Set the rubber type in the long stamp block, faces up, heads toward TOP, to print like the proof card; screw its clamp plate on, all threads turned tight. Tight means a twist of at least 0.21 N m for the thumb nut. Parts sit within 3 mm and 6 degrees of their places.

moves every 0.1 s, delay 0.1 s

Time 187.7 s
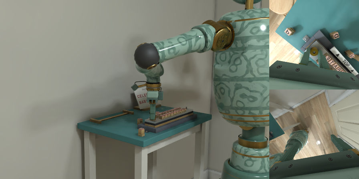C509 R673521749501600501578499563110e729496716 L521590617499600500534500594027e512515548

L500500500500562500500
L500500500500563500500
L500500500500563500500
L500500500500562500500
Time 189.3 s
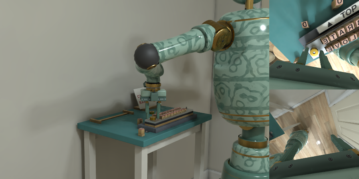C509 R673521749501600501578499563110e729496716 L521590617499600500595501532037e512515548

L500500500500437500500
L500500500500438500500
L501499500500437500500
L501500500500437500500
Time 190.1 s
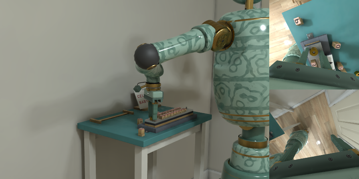C509 R673521749501600501578499563110e729496716 L521591617499600500448500585036e512516548

L500500500500438500500
L500500500500438500500
L501500500500438500500
L501500500500437500500
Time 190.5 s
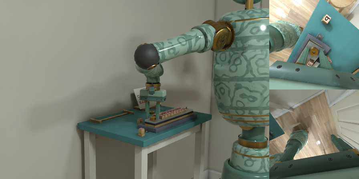C509 R673521749501600501578499563110e729496716 L521591617499600500401499513036e512516548

L500500500500437499500
L500500499500437499500
L500499499500438500500
L500499500500438500500
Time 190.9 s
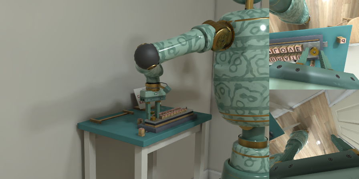C509 R673521749501600501578499563110e729496716 L521591617500600500428500430036e512516548

L500500500500438500500
L500500500500437500500
L500500499500437500500
L500500500500438500500
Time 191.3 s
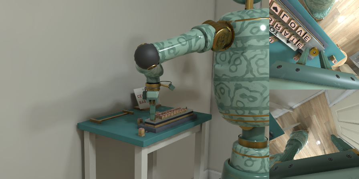C509 R673521749501600501578499563110e729496716 L521591617499600500498500400036e512516548

L500500500500441500500
L501499500500463500500
L501499500500490500464
L500500500500522500500
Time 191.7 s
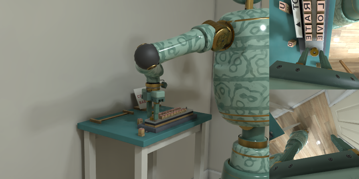C509 R673521749501600501578499563110e729496716 L521590617499600500559500419027e512516548

L499500500500547500500
L499500500500560500500
L499500500501564500500
L499500500501564500500
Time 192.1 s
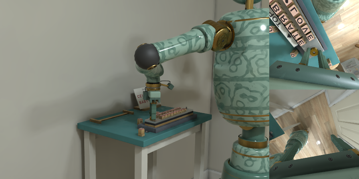C509 R673521749501600501578499563110e729496716 L521591617500600500488500401027e512516548

L499500501500563500500
L499500501500563500500
L499500501501563500500
L500500501501563500500
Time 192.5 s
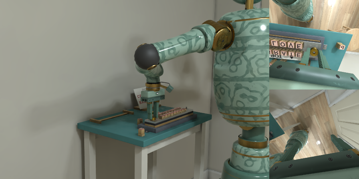C509 R673521749501600501578499563110e729496716 L521591617500600499421500439027e512516548

L500500501501563500500
L500500501501564500500
L500500501501563500500
L500500501501563500500
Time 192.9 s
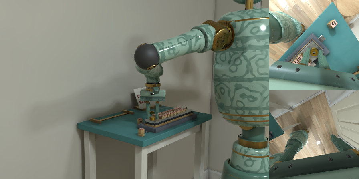C509 R673521749501600501578499563110e729496716 L521591617500600499406500534027e512516548

L500500501500563500500
L500500501500563500500
L500500501500562500500
L500500501500562500500
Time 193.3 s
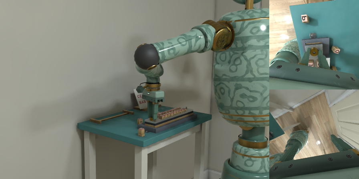C509 R673521749501600501578499563110e729496716 L521591617499600499468500595027e512516549

L501500501500563500500
L501500501500563500500
L501500500500563499500
L500500500500563499500
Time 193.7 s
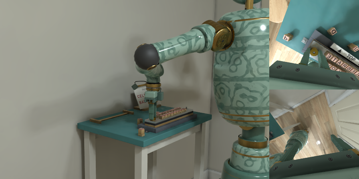C509 R673521749501600501578499563110e729496716 L521591617499600500544501590027e512516549

L500500500500563500500
L500500500500563500500
L500500500500563500500
L500500500500562500500
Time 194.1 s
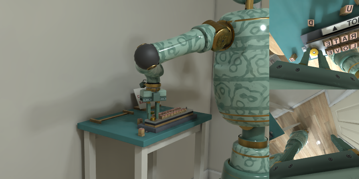C509 R673521749501600501578499563110e729496716 L521591617499600500600501510027e512516549

L500500500500558500500
L500500500500537500500
hold
L500500500500503500500
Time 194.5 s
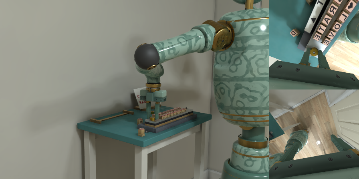C509 R673521749501600501578499563110e729496716 L521591617499600500590501456027e512516549

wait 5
L499501500
hold
hold
hold
L500500500
hold
hold
hold
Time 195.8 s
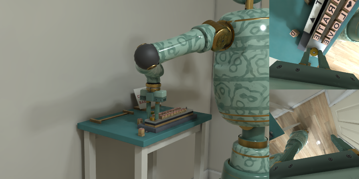C509 R673521749501600501578499563110e729496716 L521591617499600500590501455027e512516549

L499500500501475499510
L499501500501450499509
L499501500500439500500
L500500500500438500500
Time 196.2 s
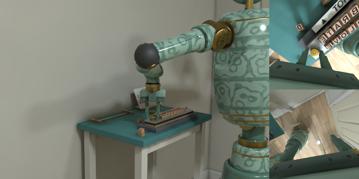C509 R673521749501600501578499563110e729496716 L521591617500600501600500499036e512515548

L500499500500437500500
L500499500500437500500
L500500500500438500500
L500500500500437500500
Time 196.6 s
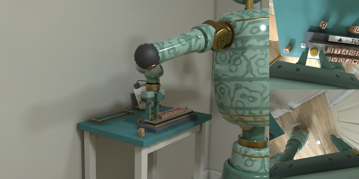C509 R673521749501600501578499563110e729496716 L520591618499600501554500584036e512516548

L501500499500437500500
L501500499500437500500
L500500499500438500500
L500499500500438500500
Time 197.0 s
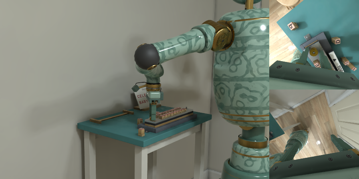C509 R673521749501600501578499563110e729496716 L521591617499600500468499595036e512516548

L500499500500438500500
L500500500500438500500
L500500500500438499500
L501500500500437499500
